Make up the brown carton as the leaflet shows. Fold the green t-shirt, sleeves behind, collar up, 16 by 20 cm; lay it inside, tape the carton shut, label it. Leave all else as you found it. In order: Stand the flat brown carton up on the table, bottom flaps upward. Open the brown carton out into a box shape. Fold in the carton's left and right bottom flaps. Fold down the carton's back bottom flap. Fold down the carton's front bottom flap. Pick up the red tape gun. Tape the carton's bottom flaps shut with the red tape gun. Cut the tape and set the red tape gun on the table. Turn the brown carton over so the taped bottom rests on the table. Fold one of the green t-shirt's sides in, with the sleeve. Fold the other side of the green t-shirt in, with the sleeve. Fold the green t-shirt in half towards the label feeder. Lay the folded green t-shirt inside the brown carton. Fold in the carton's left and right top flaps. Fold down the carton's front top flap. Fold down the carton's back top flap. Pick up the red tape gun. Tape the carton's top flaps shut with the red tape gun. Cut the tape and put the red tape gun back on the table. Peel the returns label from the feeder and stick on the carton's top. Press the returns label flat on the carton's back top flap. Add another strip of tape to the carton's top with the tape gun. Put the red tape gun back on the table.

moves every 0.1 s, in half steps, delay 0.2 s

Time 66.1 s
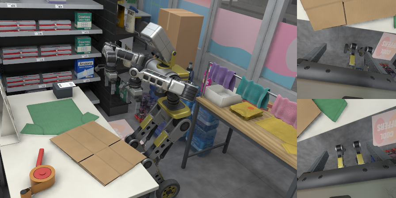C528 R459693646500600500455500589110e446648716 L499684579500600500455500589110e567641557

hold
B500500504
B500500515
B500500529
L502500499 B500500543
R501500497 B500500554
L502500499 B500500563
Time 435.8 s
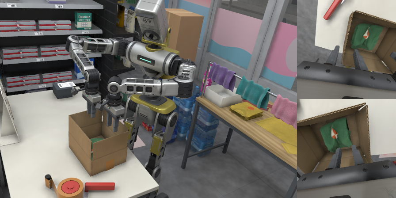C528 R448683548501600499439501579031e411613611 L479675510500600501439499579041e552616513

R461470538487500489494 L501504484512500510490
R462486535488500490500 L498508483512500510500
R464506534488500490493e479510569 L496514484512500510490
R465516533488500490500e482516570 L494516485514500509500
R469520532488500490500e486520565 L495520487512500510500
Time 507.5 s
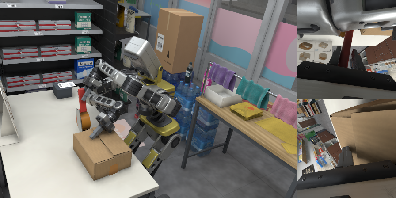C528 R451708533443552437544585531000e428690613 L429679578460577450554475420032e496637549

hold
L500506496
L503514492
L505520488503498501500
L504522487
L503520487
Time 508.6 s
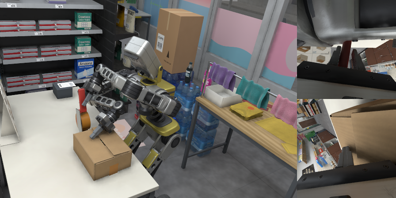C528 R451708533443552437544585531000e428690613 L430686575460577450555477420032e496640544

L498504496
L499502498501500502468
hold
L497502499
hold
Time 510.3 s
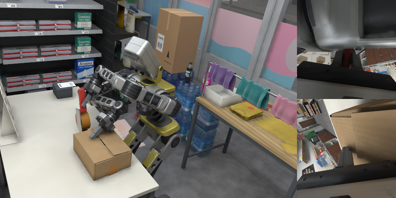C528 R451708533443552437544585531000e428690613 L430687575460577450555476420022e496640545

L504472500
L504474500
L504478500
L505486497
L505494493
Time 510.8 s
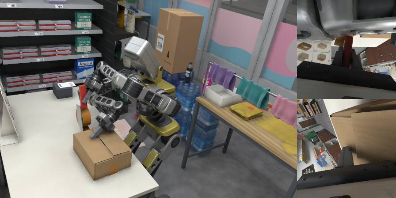C528 R451708533443552437544585531000e428690613 L431681576459577451555477420022e497638546

L504498491
L504498494
L504498494
L504496494
L504496491
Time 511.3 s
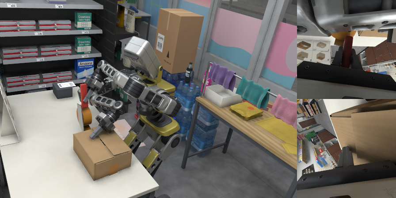C528 R451708533443552437544585531000e428690613 L432680574459577451555478420022e499637544

L504498491
hold
hold
L503500496
hold
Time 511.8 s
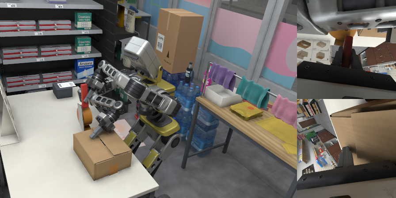C528 R451708533443552437544585531000e428690613 L433679573458577452555480419022e500637542

hold
hold
L502492495
L502484495
L502478495
L503478496
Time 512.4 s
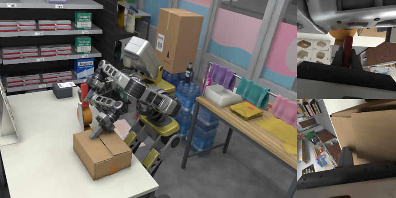C528 R451708533443552437544585531000e428690613 L433678573458577452555480419022e500637542

L503478496
L500480496
L500480496
L503480496
L503478496e507480514
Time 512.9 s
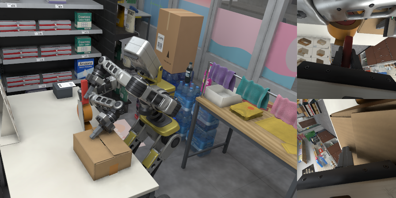C528 R451708533443552437544585531000e428690613 L433672573458577452555480419022e501635543

L502480495e510478515
L502488495e505486511
Le500492509
hold
hold
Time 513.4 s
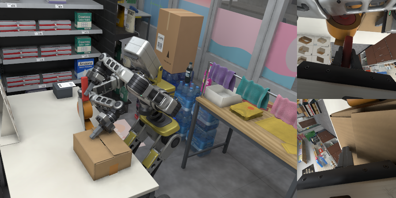C528 R451708533443552437544585531000e428690613 L434668573458577452555480419022e503631544

hold
L500492496
L500486496
L503484496
L503484496
L501480497496498497500
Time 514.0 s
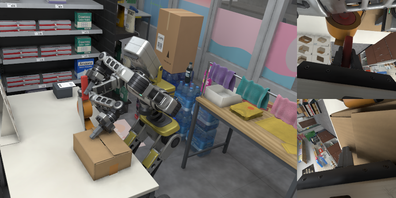C528 R451708533443552437544585531000e428690613 L433666573458577452555480419022e503631545

L501478497497498499500
L504482494500500500500
L505486488504502503500
L505488488505500504500
L505488488505500504500
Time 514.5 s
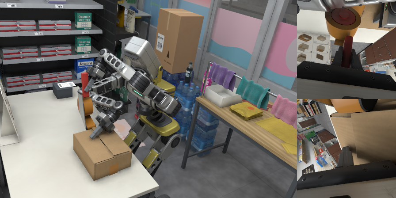C528 R451708533443552437544585531000e428690613 L434662572458578453556481419022e505629544

L507488487505500504500
L508488485506500504500
L510490484505500502500
L510492484504500503500
L510496484504500503500
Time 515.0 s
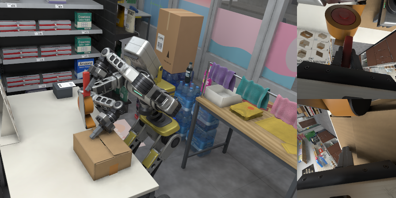C528 R451708533443552437544585531000e428690613 L436659569454578458556488418022e509629539

L510498484504500503500
L511498483504498503500
L511498483504500503500
L508500485503500501500
L506502486505500502500
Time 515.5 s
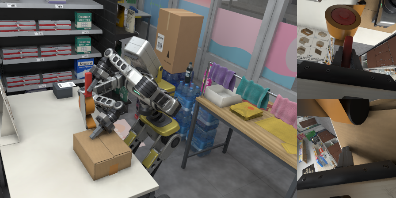C528 R451709533442552437543585530000e428690613 L440658565452578461557494418022e513630534

L507502487
L507502487504500503500
L507504487505500504500
L506504486506500504500
L504504487505500502500
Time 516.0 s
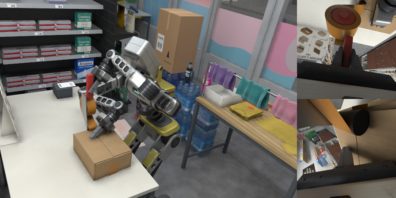C528 R451709533442551436543585530000e428690613 L442658561450578463557498418022e517631530

L503506489505500502500
L503506492
hold
hold
hold
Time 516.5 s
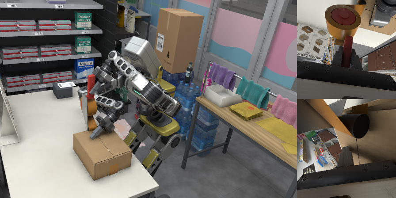C528 R451709533442551436543585530000e428690613 L443657559449579466557501418022e519633527

hold
R495504498
R495498498e496482500
R495492498e496472497
R498488501e494472501
R523490513501500497500e501464493
R546494528502498495500e505452488
R556500534504498494500e511452483
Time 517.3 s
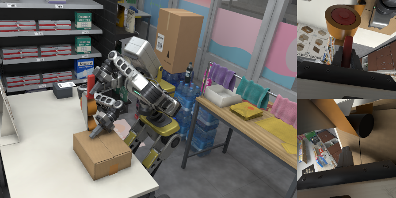C528 R451707533443552437544585530000e427683612 L443657559449579466557501418022e519632527

R556500534504500494500e516450483
R556502534504500494500e521452480 Le500500496
R550502533504500495500e520452483
R531508520e516470487
R510516506e509484495
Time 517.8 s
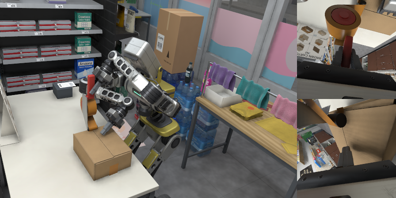C528 R466706543446557438548581533000e432669608 L443657559449579466557501418022e519632527

R500518500e504490498
R499518498e502492499
Re502496499
R499514498
hold
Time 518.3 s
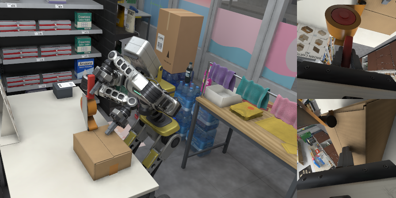C528 R469709545446557438548582533000e433666607 L443657559449579465557501418022e519633527

hold
L506506486504500503500
L515506472507500505500
L520506465509500504500
L520506465509500504500
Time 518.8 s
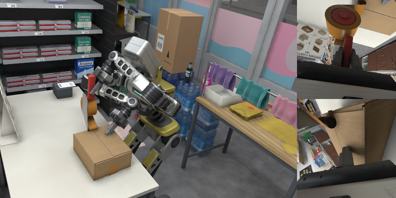C528 R469709545446556438548582533000e433666607 L445657557447578467557504418022e522634524

L523508461509500504500
L526508455509500504500
L527510452509500504500
L527510452509500504500
L528512454509500504500
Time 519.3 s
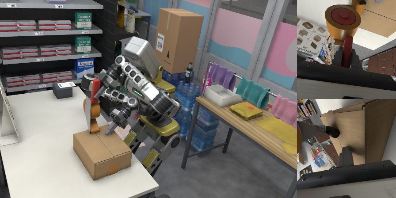C528 R469709545446556438547582533000e433666607 L452657547442578475556515418022e534640515

L528512454506500504500
R499514498503500496500 L527512452506500504500
L527512452508500503500
L528512454505500502500e551524485
L526512455503500501500e546520490
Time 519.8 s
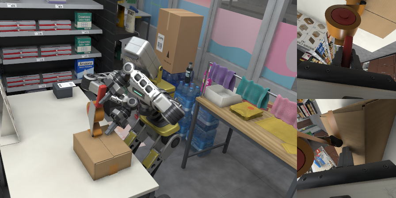C528 R469709545446556438548582532000e433666607 L460657535437575482554527420022e548649508

L526514455503500501500e543524491
L526514455504500500500e541526492
L526514455502500499500e540524495
L527514452502500499500e539522498
L527514452502498499500
